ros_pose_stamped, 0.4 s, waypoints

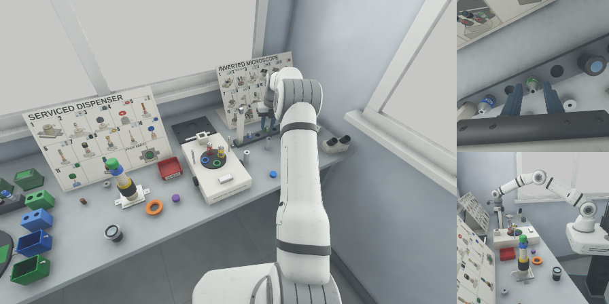R 746 -127 904, -1 0 -100, 0 -100 0, 33. Base. Camera 4 141 1525, 69 -8 -72, -11 -99 0
pose: {position: {x: 0.7464, y: -0.1272, z: 0.9043}, orientation: {x: -1.000, y: 0.000, z: 0.004, w: 0.002}}
gripper: {position: 0.0328}
base: {forward: 0.0000, left: 0.0000, turn_left: 0.000}

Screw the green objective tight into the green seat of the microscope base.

pose: {position: {x: 0.7468, y: -0.1271, z: 0.8844}, orientation: {x: -1.000, y: 0.000, z: 0.004, w: 0.002}}
base: {forward: 0.0002, left: 0.0000, turn_left: 0.000}
